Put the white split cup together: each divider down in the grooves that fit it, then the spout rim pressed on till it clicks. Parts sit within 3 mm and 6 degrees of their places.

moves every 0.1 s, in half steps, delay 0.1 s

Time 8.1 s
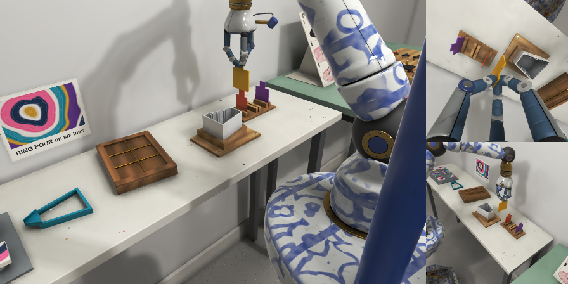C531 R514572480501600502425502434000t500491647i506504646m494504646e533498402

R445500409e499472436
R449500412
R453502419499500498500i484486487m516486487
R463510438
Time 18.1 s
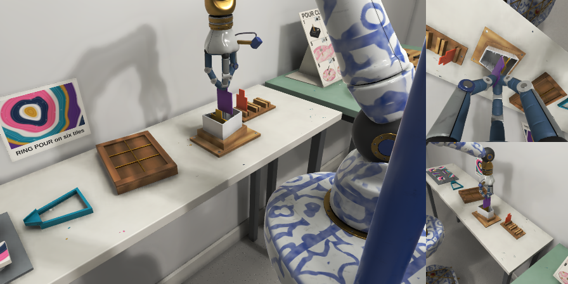C531 R503579457502600502426502433000t500491647i506504646m495504646e534491386

R501504502498504501500
R499508503499508503500
R499510503499506503500
R501510502
R501510502
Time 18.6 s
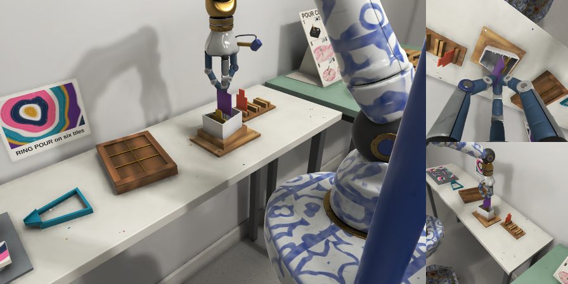C531 R502581457500600501423501436000t500491647i506504646m495504646e534491386

R500512500
hold
hold
hold
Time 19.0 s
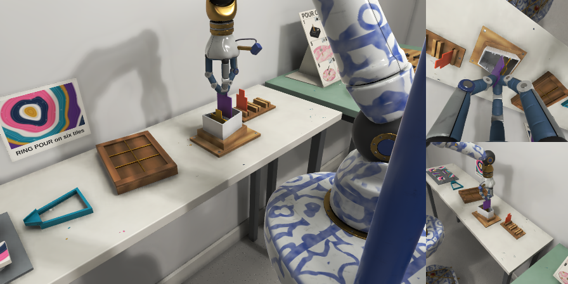C531 R502582458500600501423501436000t500491647i506504646m495504646e533491387

R500520500
R500540500
R500558500
R500562500t500512494i486491490m516490489
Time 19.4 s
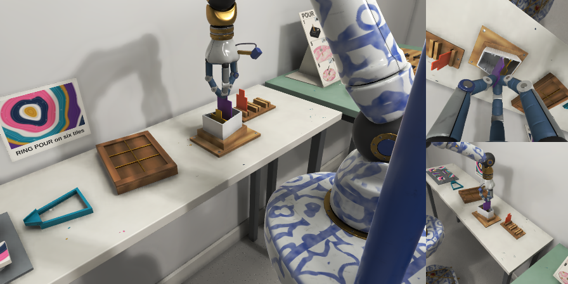C531 R502588458500600501423501436000t500491647i506504646m495504646e531493388

R500550500t500504498i495497497m506496497
R500532500t500499500i501500500m499500500e484510504
Rt500499500i501500500m499500500
R500504500t500499499i501501499m498501499
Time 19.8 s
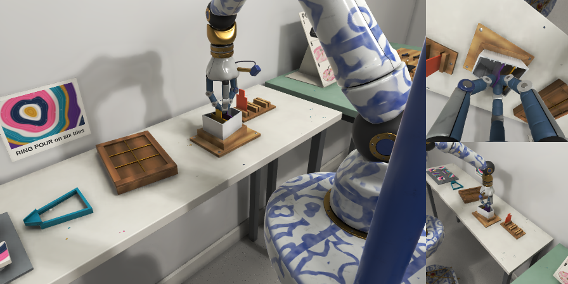C531 R502597457500600501423501436003t500489647i507505647m494505647e528495390

Rt500498499i502501499
Rt500496500i505502500m495502500
Rt500496500m494502501
Rt500499500m496501501
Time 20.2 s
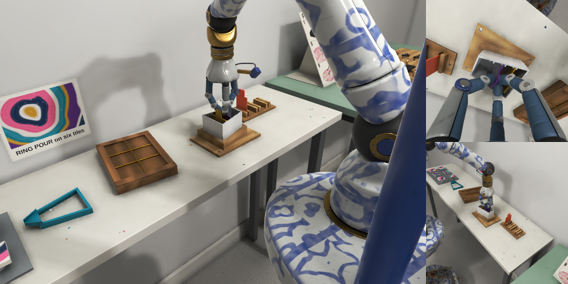C531 R502598458500600501423501436008t500486647i509506646m492506646e528495390

R500484500t500495500i506503500m494503500
R501464502t500496500
R506456511
R512462521500498500500
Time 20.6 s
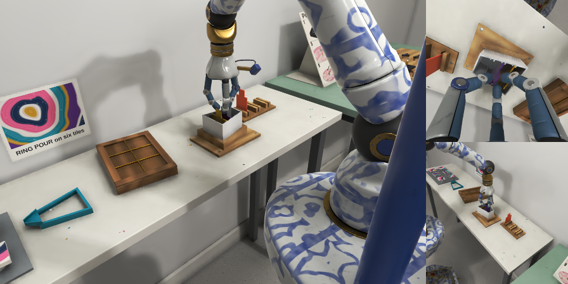C531 R503593458500600501423501436021t500481647i516509646m485509646e530494389

R521478546
R529494569
R537504587500498500500
R542506596
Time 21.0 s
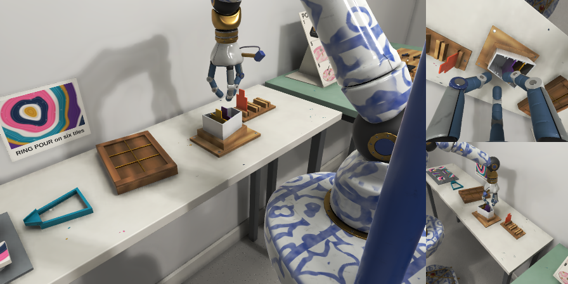C531 R507589469500600501424500435023t500481647i517510646m484510646e530498398

R543506598500498500500
R540508592e498550572
R531506572
R522504547
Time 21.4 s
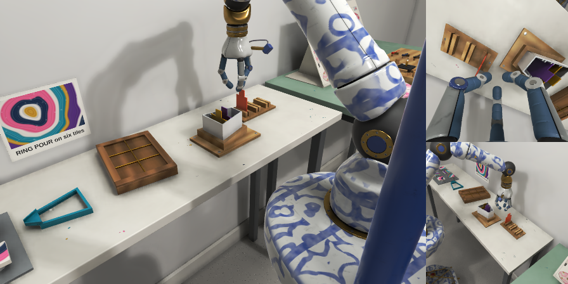C531 R516591488500600500425500434023t500480647i517510646m483510646e530507412

R511500524
hold
R499500503
R500500500500498500500
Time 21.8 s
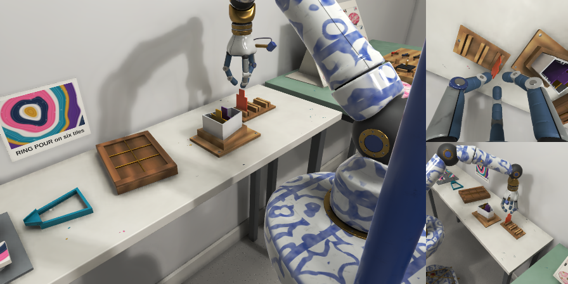C531 R518591493500600500425500434023t500480647i517510646m483510646e530509414

hold
R500500500500500500500
hold
R500508500
R502518499t500502500i499499500m501499500
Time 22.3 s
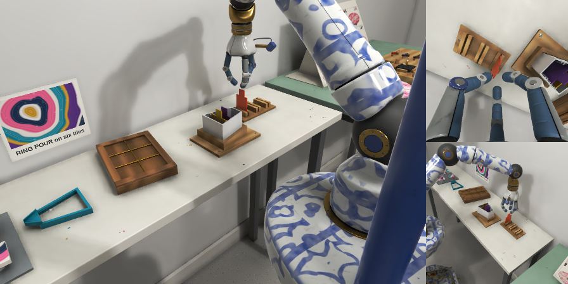C531 R518591493500600500425500434023t500480647i517510646m483510646e530509415

R500524500t500505500i496498500m504497500
R500526500t500505500
R500524500t500505500i496498500m504498500
R500520500t500505500i496498500m504498500
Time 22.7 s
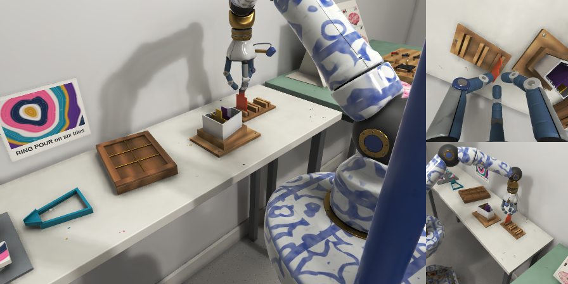C531 R518596493500600500425500434016t500485647i514508647m486508647e530510415

R500512500t500505500i496497500m504498500
Rt500505500i496497500m504497500
Rt500501500i495497500m504497500
Ri495497500m500500499
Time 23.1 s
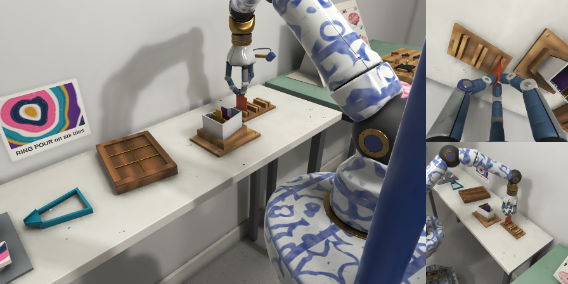C531 R518599493500600500425500434007t500490647i511506647m490506647e530511416

Rt500500499i494496499m499500499
Rt500505498i496497498m504497498
Rt500511495i490493493m513492494
Rt500517491i483489487m519489488
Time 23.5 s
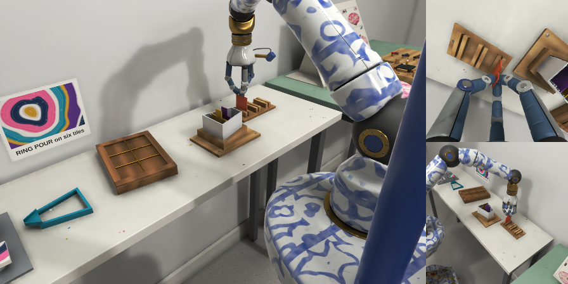C531 R518599493500600500425500434004t500489647i507505648m491506646e530511416

Rt500518490i481488485m519488487
hold
hold
R500480500i482488486
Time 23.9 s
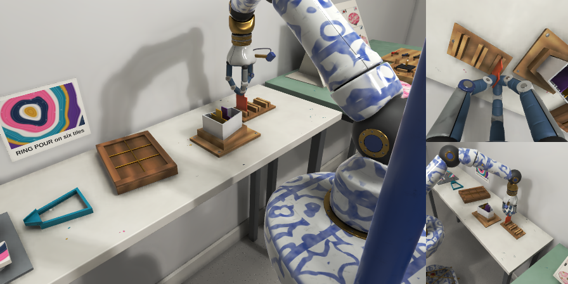C531 R518599493500600500425500434000t500491647i505504646m494504646e530511416

R500456500
R502430499
R501414497
R498412492e505480481
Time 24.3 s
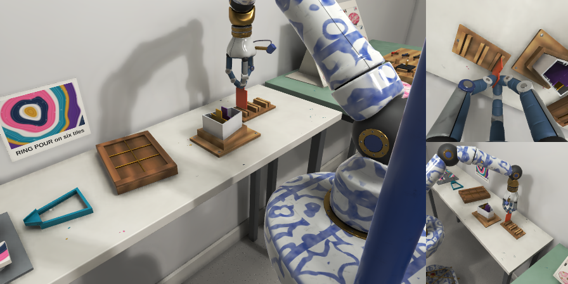C531 R518588493500600500425500434000t500491647i506504646m494505646e532507414

R496422484502502499500
R488442466i483487486m517488487
R482464446499500498500
R475482425
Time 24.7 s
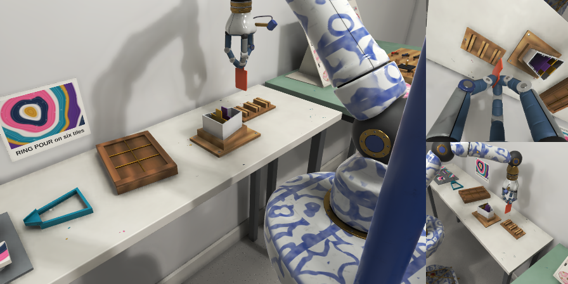C531 R516574488500600502425501434000t500491647i506504646m494504646e532501406

R469494410499500498500
R468498406
R471502411
R477512430
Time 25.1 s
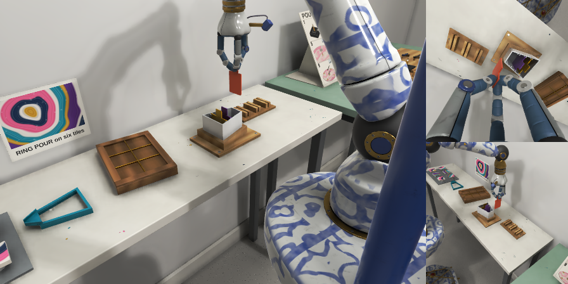C531 R510572470501600502425502434000t500491647i506504646m494504646e535492391

R484522454500500500500
R492530477t501517490i484487487m517487487
R497530490
R498520496
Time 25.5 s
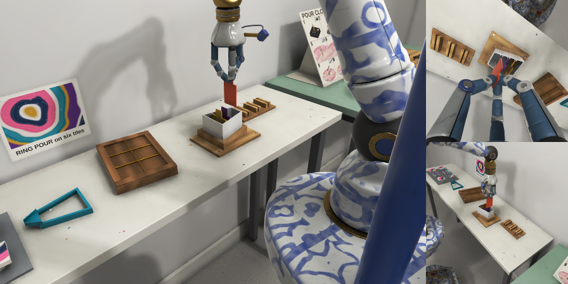C531 R507576461501600502425502434000t500491647i506504646m494504646e536490387

hold
R500500500
hold
hold
R500504500500502500500
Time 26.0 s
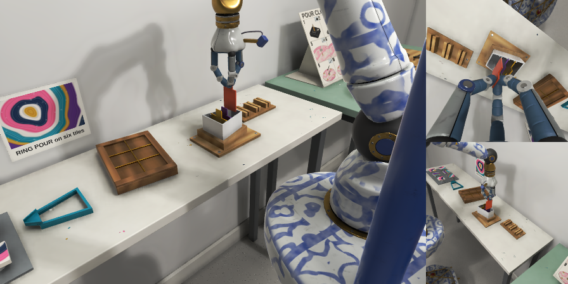C531 R507579461501600502425502434000t500491647i506504646m495504646e535491388

R498508501
R498510501t501517490i485486487m516487487
R498508501
R500510500e492504498
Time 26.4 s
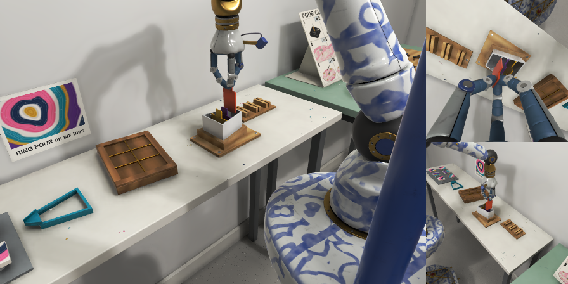C531 R506581461501600502424502435000t500491647i506504646m495504645e535491388

R500512500
R500508500
Rt501518490
R500500500501500502500t501518490
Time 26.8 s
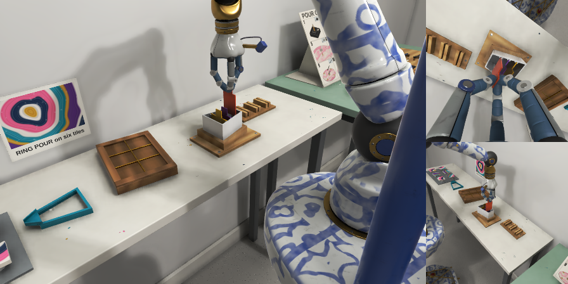C531 R506582461501600502424502435000t500491647i506504646m495504645e534492388

R500500500t501518490
Rt501518490
R500502500t501518490
R500518500t501518490
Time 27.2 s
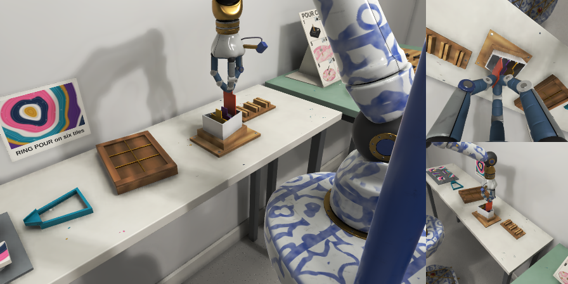C531 R506583461501600502424502435000t500491647i506504646m495504645e534492388

R500538500t501518490
R500556500t501518490m515487488
R500562500t501514492i488490491m512490491
R500552500t500505498i496496498m504496498
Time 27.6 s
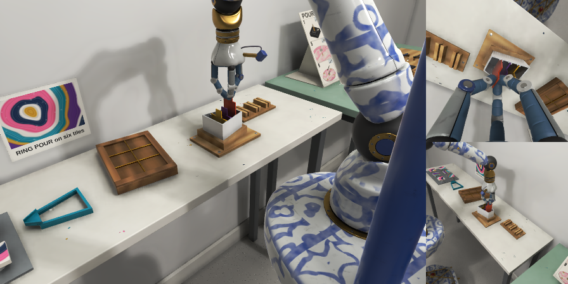C531 R506591461501600502424502435000t500491647i506504646m494504645e531494391

R500532500t500499500i501500500m499500500
R500514500t500499500i501500500m499500500
R500504500t500499499i501501499m498501499
Rt500498499i502501499
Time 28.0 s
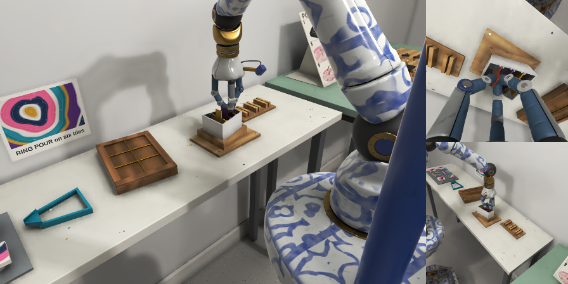C531 R506597461501600502424502435004t500488647i508505647m493505646e530495392

Rt500496500i505503500m495502500
Rt500496500i506503500m494502501
Rt500498500i504502500m496502501
R500498500m498501501
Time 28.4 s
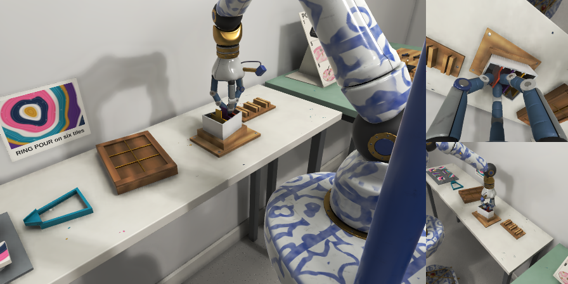C531 R506598461501600502424502435013t500484647i512507646m488507646e530495392

R500482500t500501500
R499462498t500498500i502501501m497501501
R491456491t500492500i507504501m493504500
R479462482t500487500i512507500m488507500
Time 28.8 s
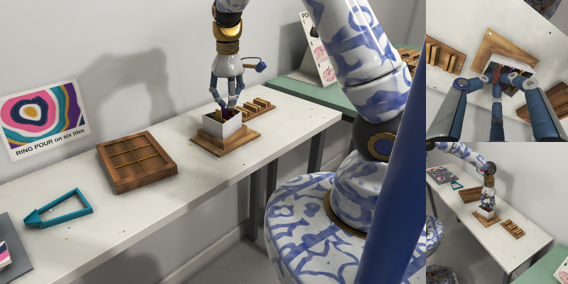C531 R506594461501600502424502435015t500484647i513508646m487508647e531494391

R457476467t500484500i515508500m485509500e492494473
R440490449t500483500i516509500m484509500
R423498435498502501500t500483500i516509500m484509500
R416500430t500483500i516509500m484509500
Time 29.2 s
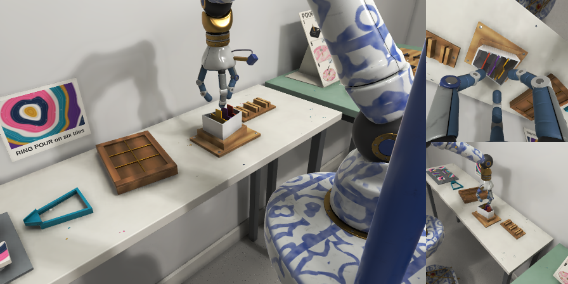C531 R496588452501600502424502435056t500463647i531518647m469518647e530492384

R415500428t500485500i514508500m486508500
R414500427
R414500427e469512469
R413500429498500501500e465516469
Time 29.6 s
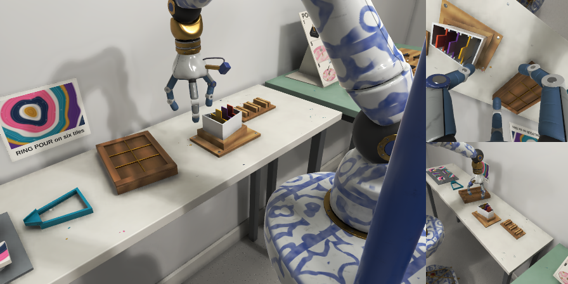C531 R480588439501600502423502436089t500447647i545526647m455526647e527493380

R413500429
R415500428498502501500
R415498428
R414500427498500501500
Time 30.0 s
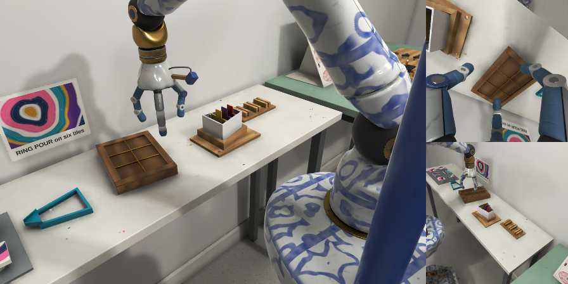C531 R462588424501600502423502436092t500446647i547527647m453527647e519496373

R414500427
R414500427e456534474
R415498428e454540475
R412500428499500503500e453544478
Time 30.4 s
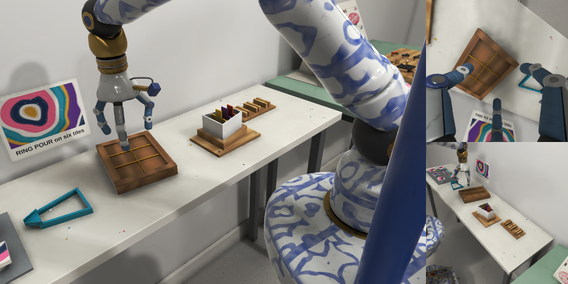C531 R441588407501600501423502436093t500446647i547527647m453527647e508505367

R412502428
R416506430498502501500
R423522435
R433542445
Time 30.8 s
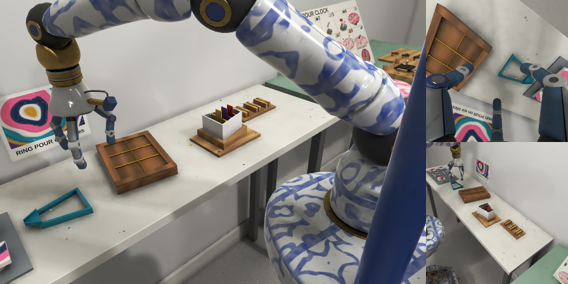C531 R425589394501600501423501437093t500446647i547527647m453527647e500514365

R451562461
R468576474499500503500
R483568489
R494548497
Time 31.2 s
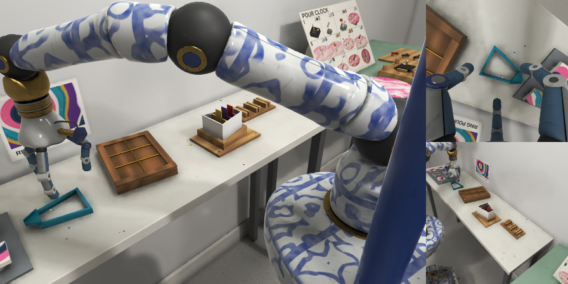C531 R414601385501600501422501437093t500446647i547527647m453527647e492527364

R500526500
hold
hold
hold
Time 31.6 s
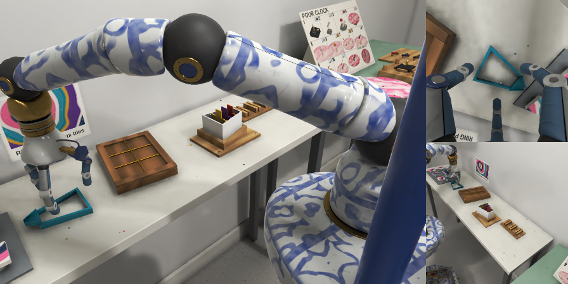C531 R414608384500600500422501437093t500446647i547527647m453527647e491529364

hold
hold
R500512504
R499528507
R497540506
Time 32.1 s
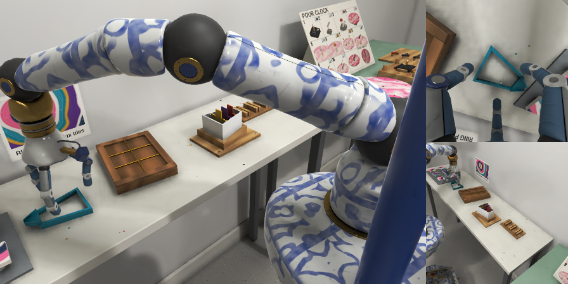C531 R414609384500600500422500437093t500446647i547527647m453527647e491529364

R497542504t500502500i498499500m502499500e491522496
R499534503t500505500i496498500m504498500
R500524500
R502512499t500504500i496498500m504498500
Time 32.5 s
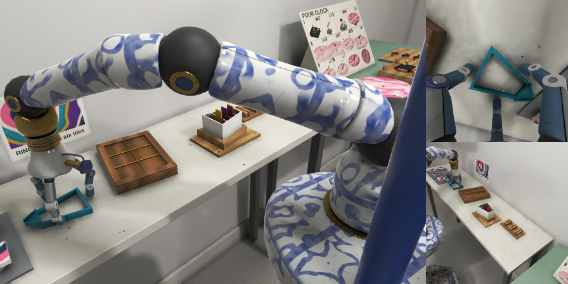C531 R413618385500600500422501437086t500449647i544526647m456526647e489534364

Rt500504500i496498500m504497500
R500498500t500504500i496498500m504497500
Rt500505500i496497500m504497500
Rt500505500i500500499m501500500
Rt500509498i489494498m511494498
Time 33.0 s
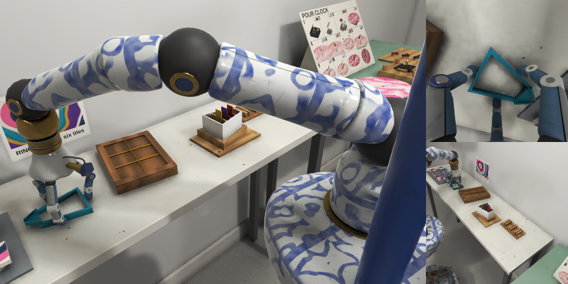C531 R413618385500600500422500437078t500454647i541524647m459523647e489534364

Rt500526492i467481488m533481488
Rt500540484i451471473m549471472
Rt500542481i448470467m552470467
Rm552471467
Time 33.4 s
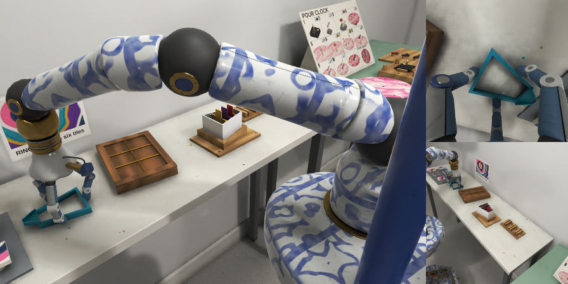C531 R413618385500600500422500437072t500458646i539522646m461521646e489534364

Rt500540482m552472467
Ri448471468
R500496500
R500478500
R500456500498504501500
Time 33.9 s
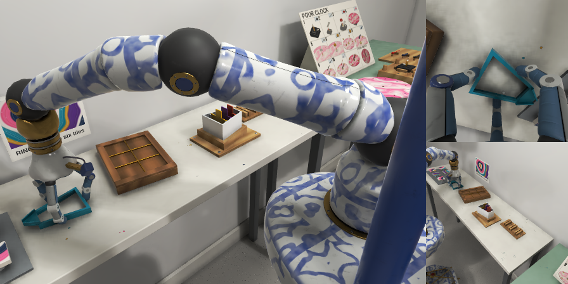C531 R413618385500600500422500437071t500459645i539522646m461522646e489533364

R503430501498524501500
R504412503499548498500t500539483i447472468
R514408508498560496500
R524412519496564497500
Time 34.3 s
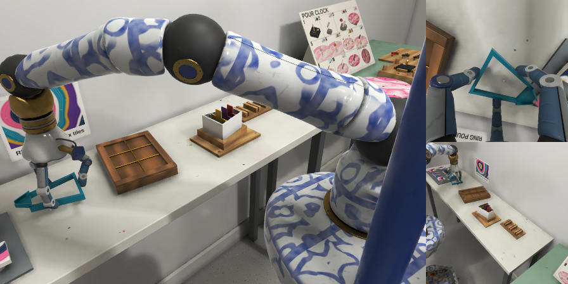C531 R414602385500600500410500456071t500459645i539523646m461522646e492527364

R544430535497564499500m553473467
R557450546497564499500
R568472554498566496500e537446493
R573488558498566496500e533454493
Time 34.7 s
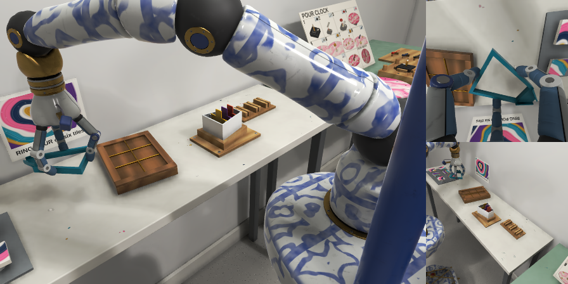C531 R423589393500600498400500502071t500459645i539523646m461522646e499515364

R577498560498566496500e533458498
R578500562498566496500e533462502
R577500560498566496500i447473467e530468504
R577500560498566496500e528472505
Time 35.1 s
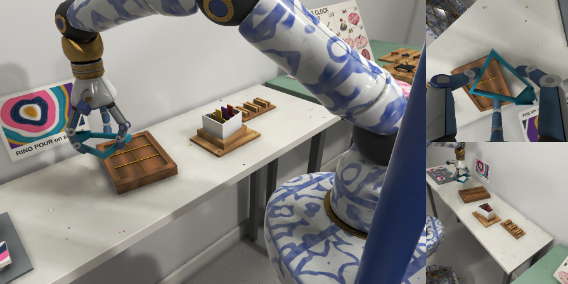C531 R439589406500600496413502549071t500459645i539523646m461522646e506507364

R577500560499566498500e523476505
R580500561497566499500e523480508
R580498561496566497500
R577500560498566496500i447473467m554473466
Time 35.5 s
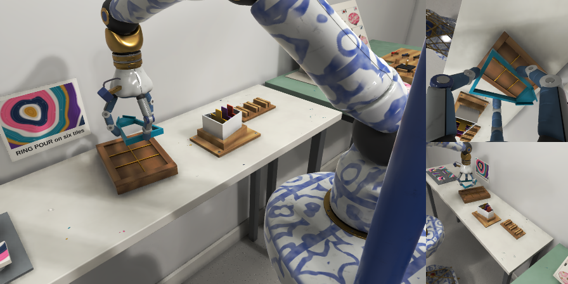C531 R456589418498600494446504584071t500460645i539523646m461522646e511502366

R578500562498568496500
R577500560498566496500
R578498562499566498500
R578500562499566498500e502498515
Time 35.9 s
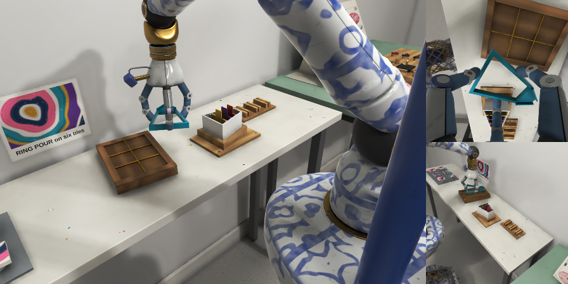C531 R472589431497600493492506599071t500460645i539523646m461523646e515500370

R577500560498566496500
R577500560498568496500t500538484i446473467m554474467
R577500560499566498500
R576500559499564498500
